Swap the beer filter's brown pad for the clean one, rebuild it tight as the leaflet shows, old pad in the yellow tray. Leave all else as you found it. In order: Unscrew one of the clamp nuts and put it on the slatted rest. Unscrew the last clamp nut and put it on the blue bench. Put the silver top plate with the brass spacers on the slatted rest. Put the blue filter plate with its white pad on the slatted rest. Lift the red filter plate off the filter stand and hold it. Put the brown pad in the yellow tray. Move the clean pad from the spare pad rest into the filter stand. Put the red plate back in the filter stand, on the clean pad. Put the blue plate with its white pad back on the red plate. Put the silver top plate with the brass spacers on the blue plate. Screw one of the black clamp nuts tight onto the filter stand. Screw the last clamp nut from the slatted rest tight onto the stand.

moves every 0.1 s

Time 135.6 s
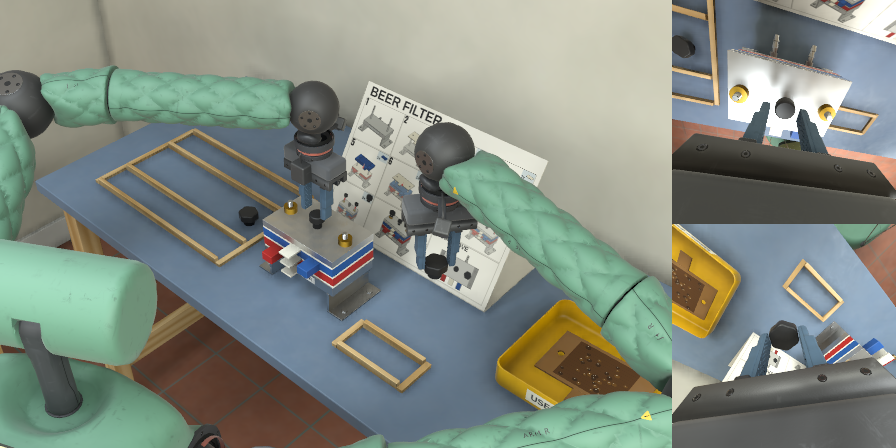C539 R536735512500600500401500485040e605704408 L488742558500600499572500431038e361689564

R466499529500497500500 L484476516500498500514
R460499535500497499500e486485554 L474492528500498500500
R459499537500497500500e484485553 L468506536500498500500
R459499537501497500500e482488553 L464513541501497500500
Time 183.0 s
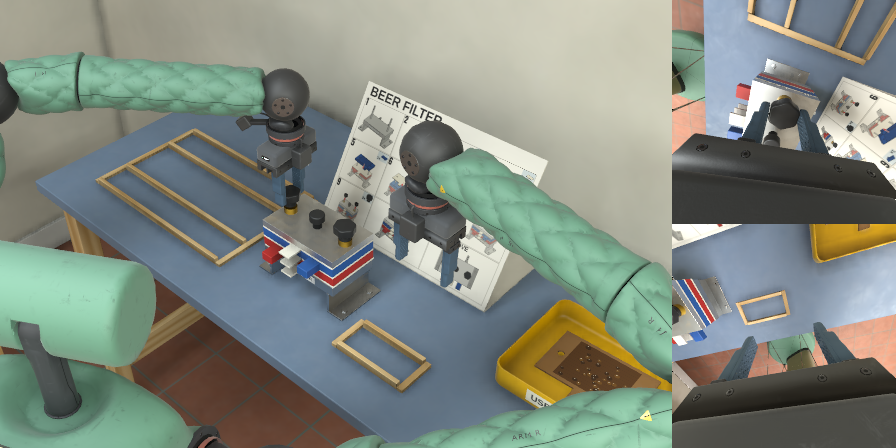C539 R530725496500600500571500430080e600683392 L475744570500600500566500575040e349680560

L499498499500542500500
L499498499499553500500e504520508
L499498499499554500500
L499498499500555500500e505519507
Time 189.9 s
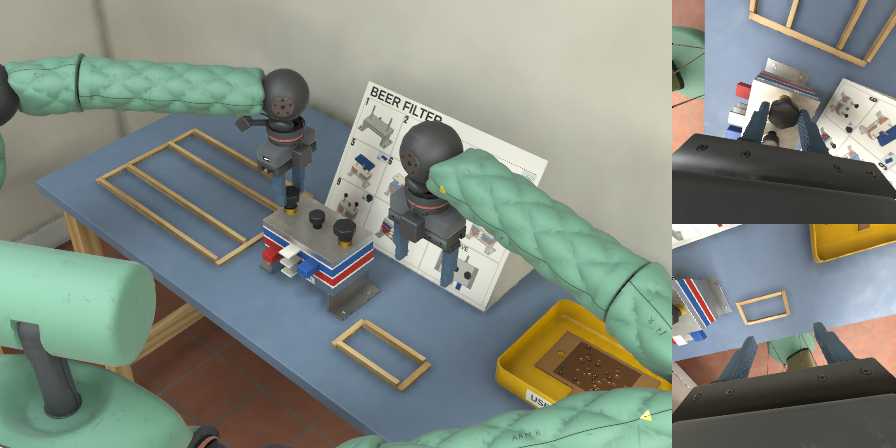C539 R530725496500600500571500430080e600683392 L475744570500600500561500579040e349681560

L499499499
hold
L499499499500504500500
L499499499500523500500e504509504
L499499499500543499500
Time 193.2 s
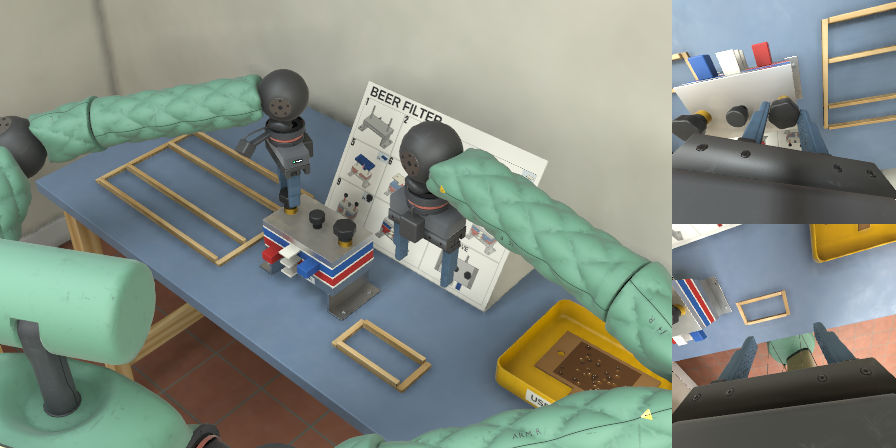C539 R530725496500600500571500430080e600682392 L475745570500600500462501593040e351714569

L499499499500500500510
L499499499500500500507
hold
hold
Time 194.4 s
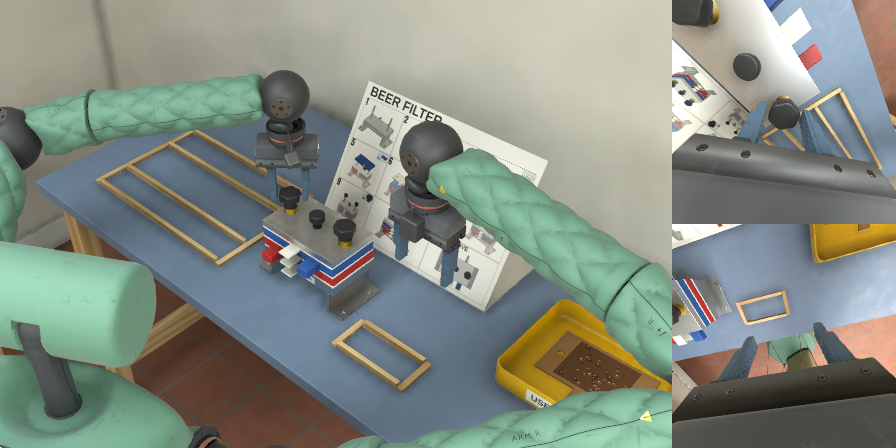C539 R530725496500600500571500430080e599683392 L475745570500600500400500497047e351709568

L499498499500445500500e502493499
L499498499500445500500
L499498499500445500500
L499499499500446500500e502493499
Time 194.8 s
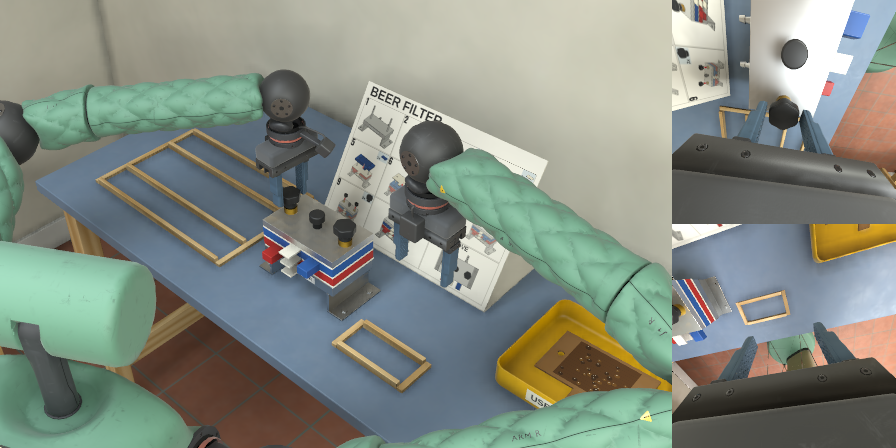C539 R530725496500600500571500430080e600683392 L475745570500600500427500432047e350706568

L499499500500446500500
L498498500501446500500e501490498
L498499499500445500500
L499498499500445500500e503491498
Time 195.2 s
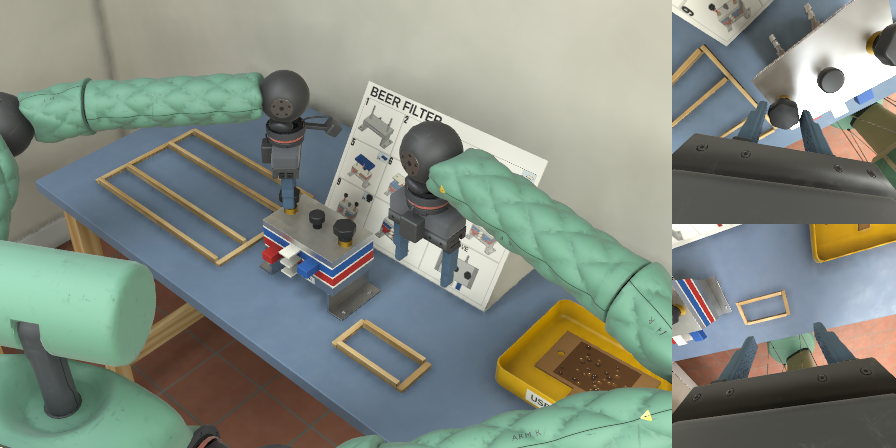C539 R530725496500600500571500430080e600683392 L475745570500600500508500400047e349700566

L499498499500445500500
L499498499500446500500e503490498
L499498499500444499500
L499498500500445500500e502489497
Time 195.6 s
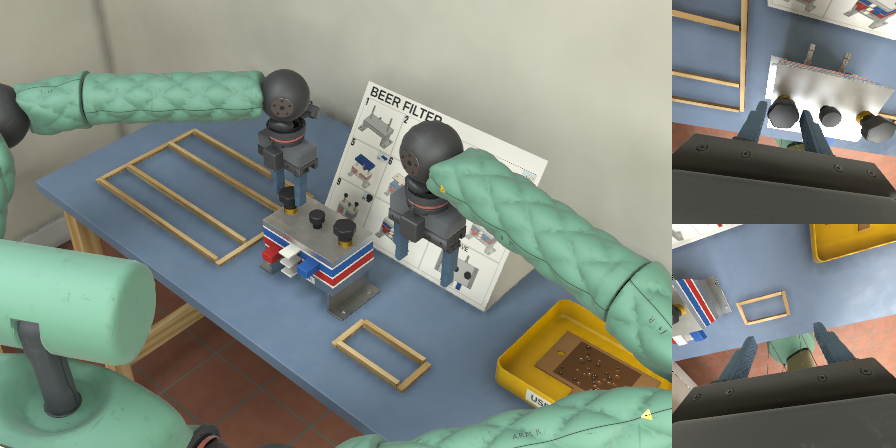C539 R530725496500600500571500430080e600682392 L475745570500600500577500436047e349695565

L498499500500445500500
L499498499500445500500
L499499499500445500500e504489497
L499499499500445500500
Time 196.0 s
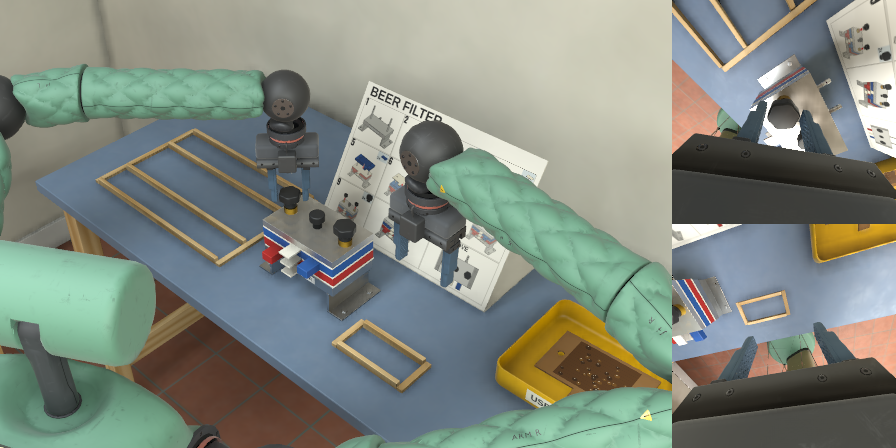C539 R530725496500600500571500430080e600683392 L475745570500600500599501511047e349690563

L498497499501445500500e504487496
L498498499501445500500
L499498499500450499500e505488496
L499499499500468499500
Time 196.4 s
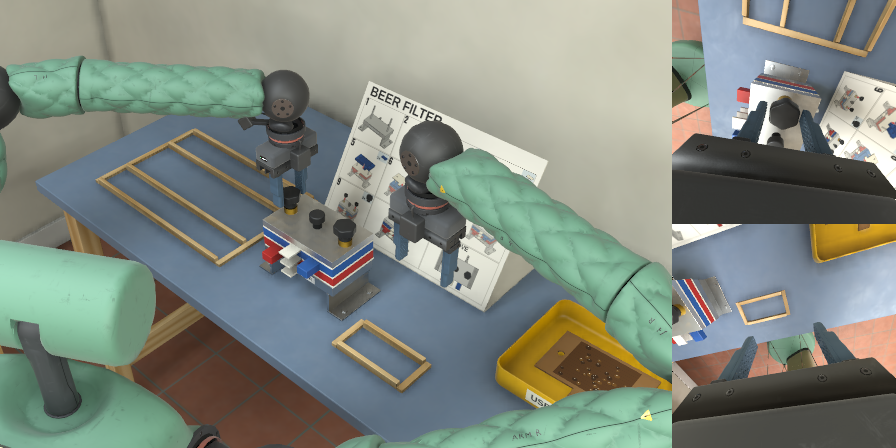C539 R530725496500600500571500430080e600682392 L475745570500600500570500572047e349683561

L499498500500488500500
L499499500500498500500
hold
hold
L499498499500500500482
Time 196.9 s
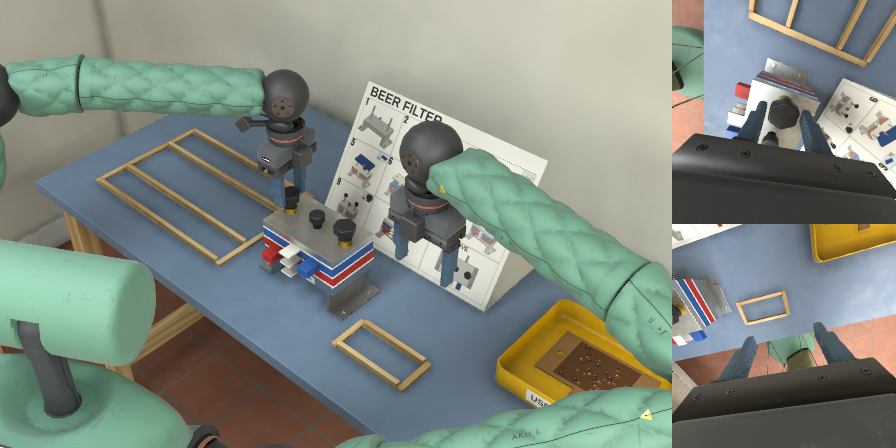C539 R530725496500600500571500430080e600682392 L475745570500600500561500579047e349682561

hold
hold
L498499499
L499499499500504500500
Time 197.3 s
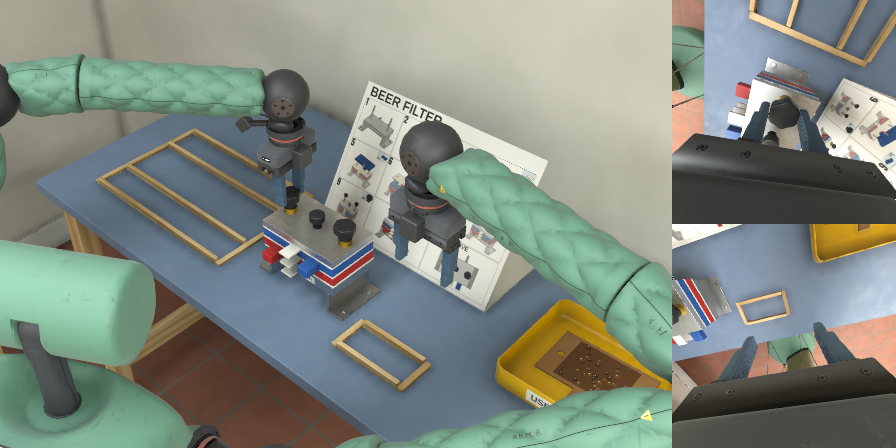C539 R530725496500600500571500430080e600682392 L475745570500600500562500579040e349682561

L499499499500523500500
L499499499500543500500e504516506
L499499499500553500500
L499499500500556500500e504519507
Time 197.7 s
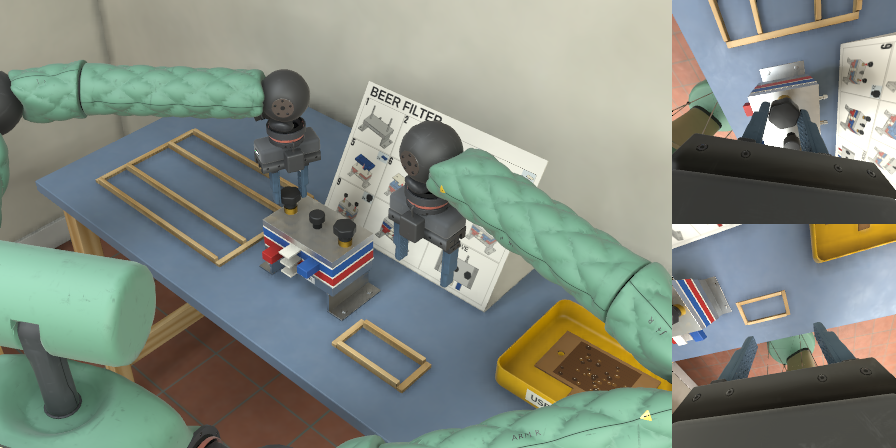C539 R530725496500600500571500430080e600683392 L475745570500600500596500529040e349686562

L499499500500554500500
L499499500500555500500e504518506
L499499500500554500500
L499499500500555500500e506518506
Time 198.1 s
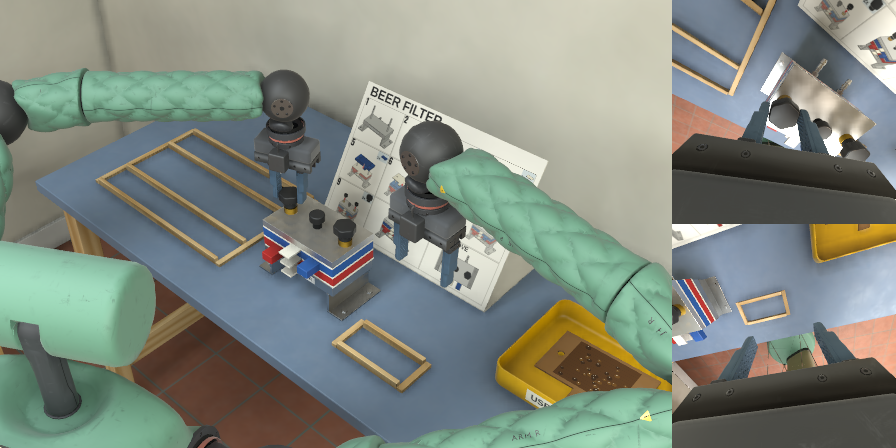C539 R530725496500600500571500430080e600683392 L475745570500600500587500451040e349693564

L499499500500554500500
L499499500500555500500e506516505
L499499499500555500500
L499499499500554500500e506515504
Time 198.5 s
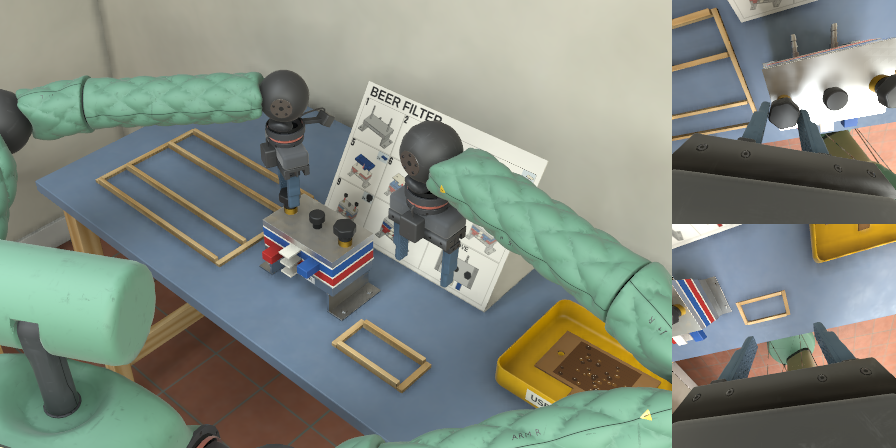C539 R530725496500600500571500430080e600682392 L475745570500600500526500403040e349699566

L499499499500555500500
R498498499 L499499499500556500500e505513503
L499499499500556500500
L499499499500554500500e505512503
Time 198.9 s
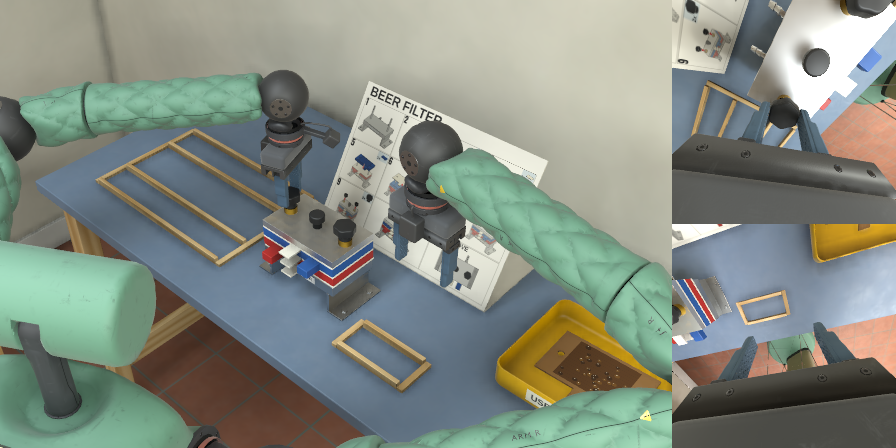C539 R530725496500600500571500430080e600683392 L475745570500600500457500410040e349703567

L499499499500555500500
L499499499500556500500
L499499499500555500500e507514503
L499499499500554500500
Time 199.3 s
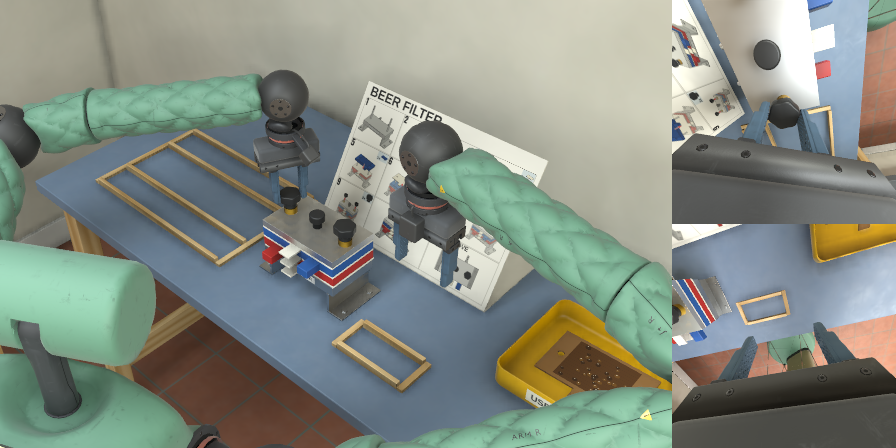C539 R530725496500600500571500430080e600683392 L475745570500600500402500479040e350708568

L499499499500555500500e505510502
L499499499500555500500
L499499499500554500500
L499499499500555500500e505511502
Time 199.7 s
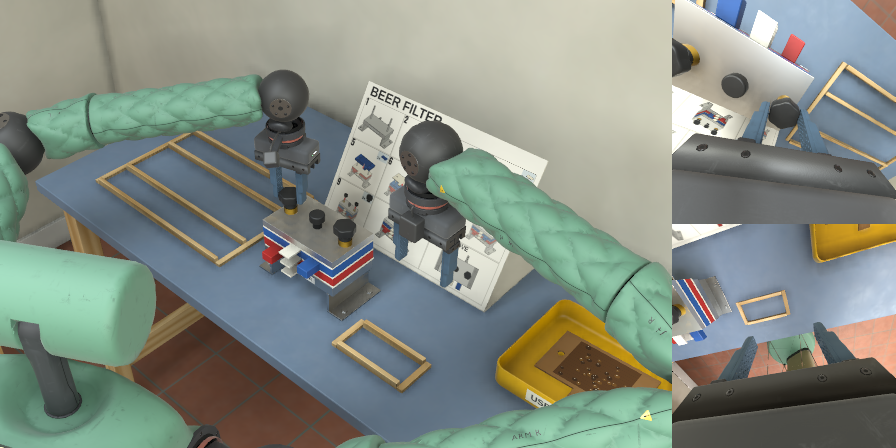C539 R530725496500600500571500430080e600683392 L475745570500600500412500547040e351712569

L499499499500555500500
L499499499500552500500
L499499499500532500500
L499499499500511500500
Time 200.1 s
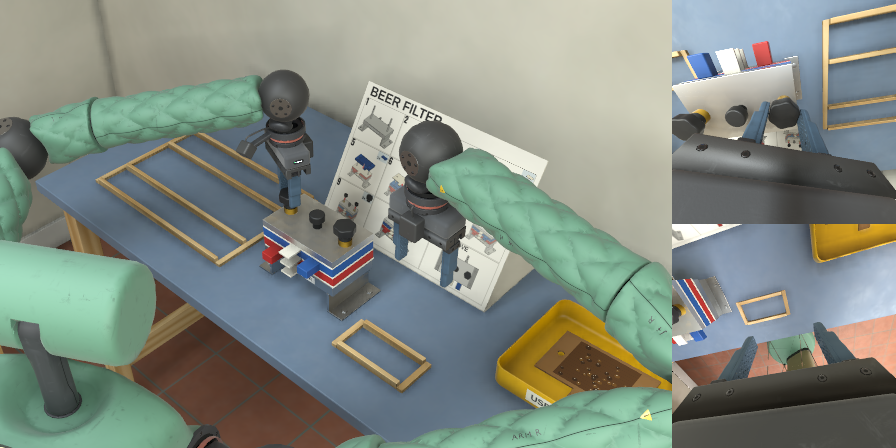C539 R530725496500600500571500430080e600682392 L475745570500600500462500592040e351715569

hold
hold
L499499499500500500510
L499499499500500500507
hold
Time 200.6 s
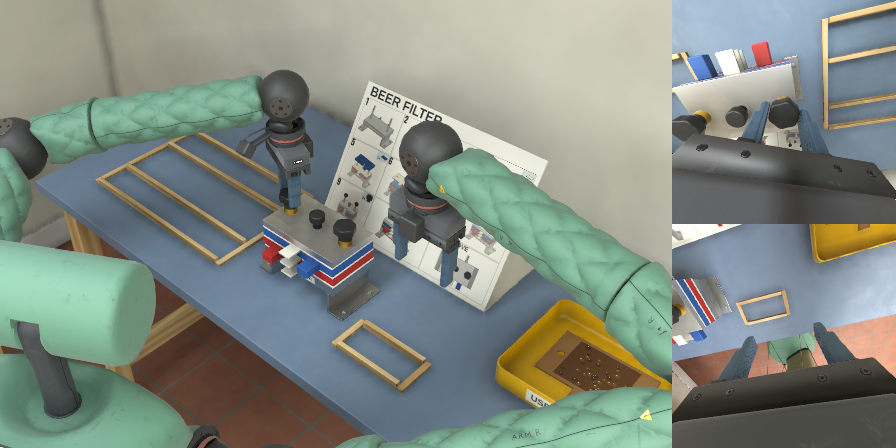C539 R530725496500600500571500430080e600682392 L475745570500600500462500593047e352715569

hold
L498498499500496500500
L498498499500478500500e503497500
L498499500500458500500
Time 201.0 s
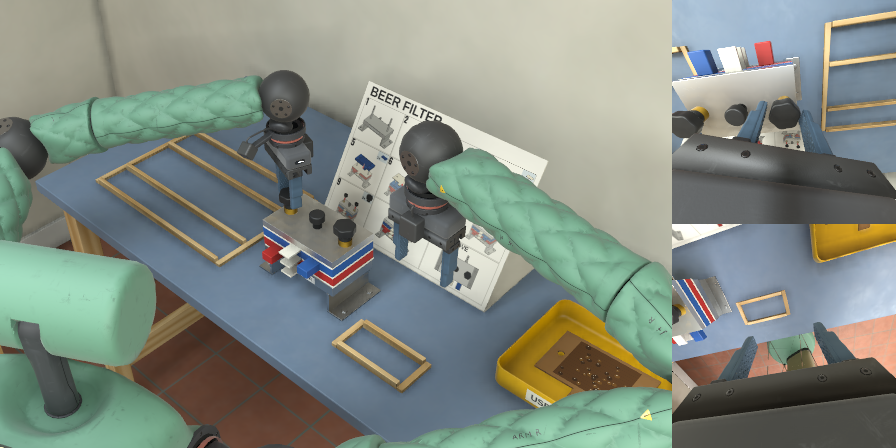C539 R530725496500600500571500430080e600682392 L475745570500600500451500587047e351714569

L499498500501447500500e502493499
L499499499500446500500
L499498499500445500500e502493499
L499498499500445500500
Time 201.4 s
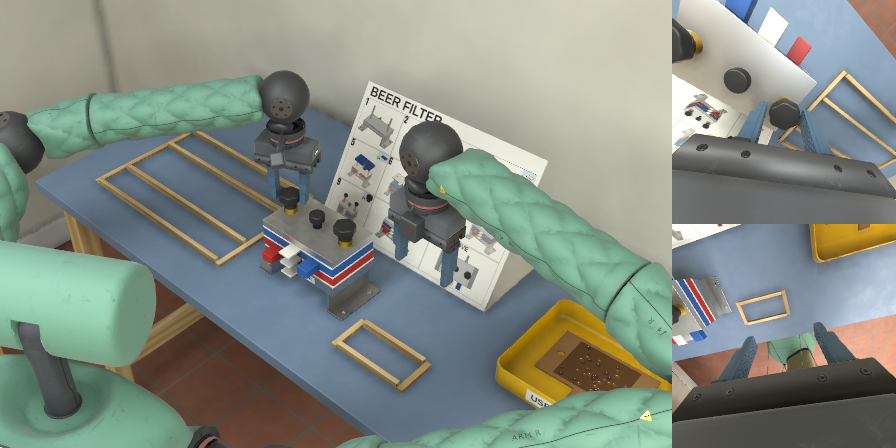C539 R530725496500600500571500430080e600683392 L475745570500600500404500527047e351711569

L498498499500445500500e502492499
L498500499500445500500
L499498500500446500500e503493499
L499498500500446500500
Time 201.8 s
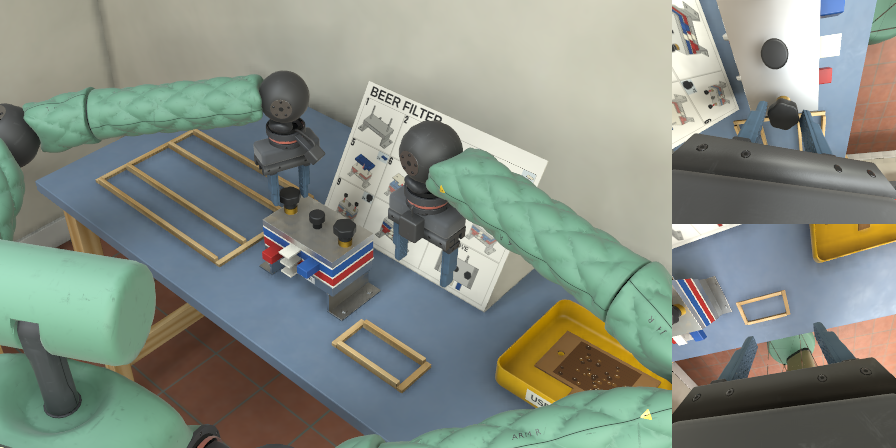C539 R530725496500600500571500430080e600682392 L475745570500600500410500457047e350707568

L499498499500446500500e504493499
L499499499500445500500
L498498499501445500500e503491498
L498498500500446500500
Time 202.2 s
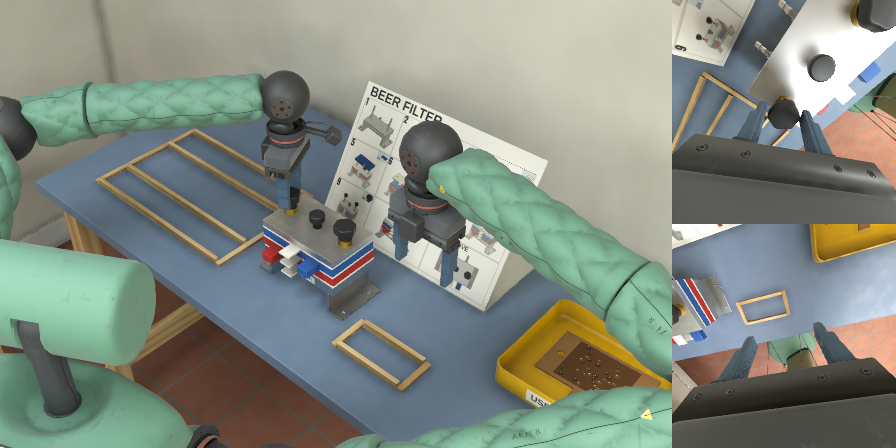C539 R530725496500600500571500430080e600682392 L475745570500600500477500403047e350702567

L499498499500445500500e503491498
L499499499500446500500
L499498499500446500500e503490498
L499499500500446499500
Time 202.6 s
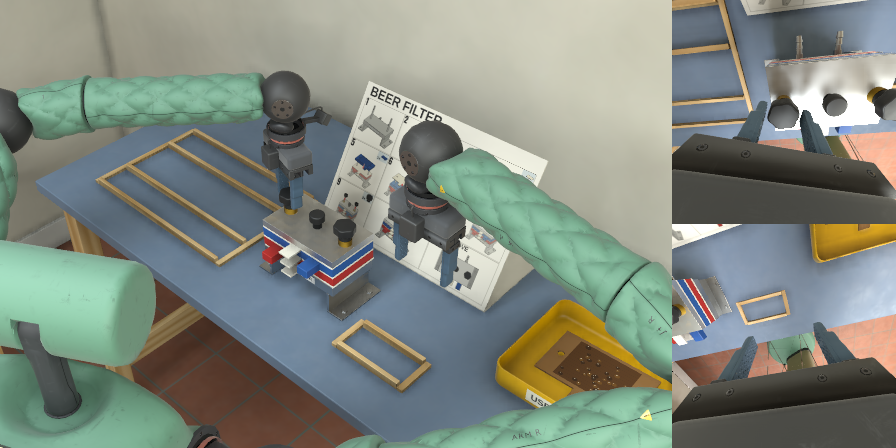C539 R530725496500600500571500430080e600682392 L475745570499600500546500411047e349697566

L499497500500446500500e503489497
L498499499500446500500
L499498499500444500500e504488497
L499499499500446500500
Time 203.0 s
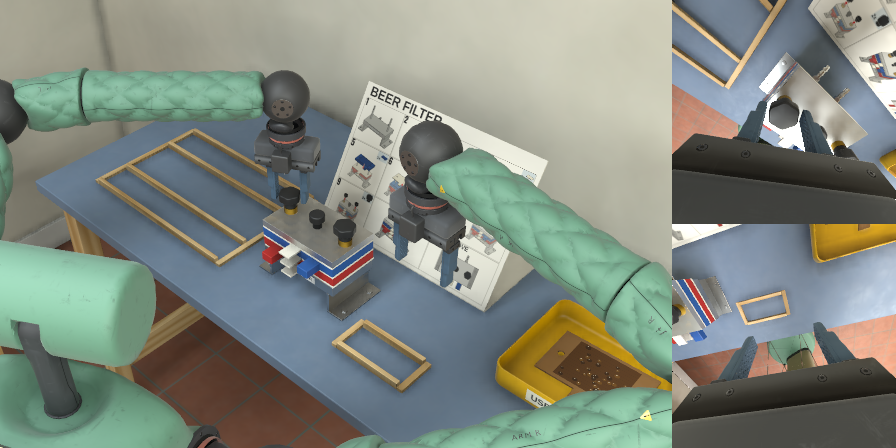C539 R530725496500600500571500430080e600682392 L475745570499600500598500482047e349691564

L499498499500447500500e504489497
L498498499500446500500
L498498499501444500500e504486495
L499498500501448500500
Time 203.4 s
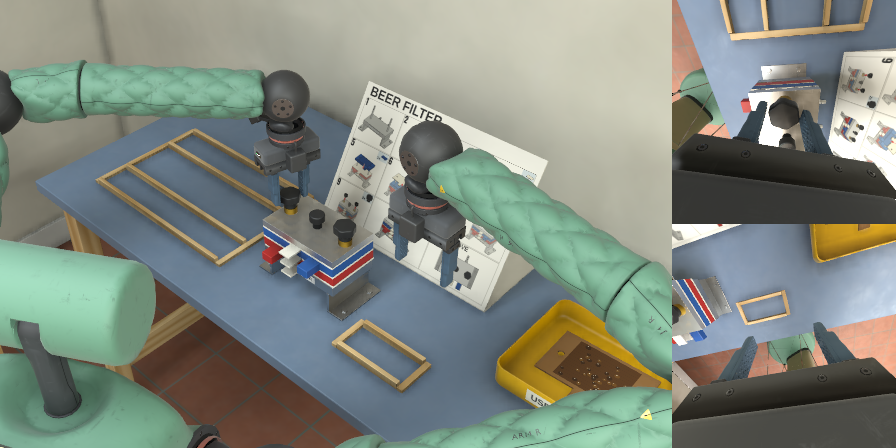C539 R530725496500600500571500430080e600682392 L475745570499600500582501557047e349685562

L499498499500467499500
L499499499500488499500
hold
L499499500
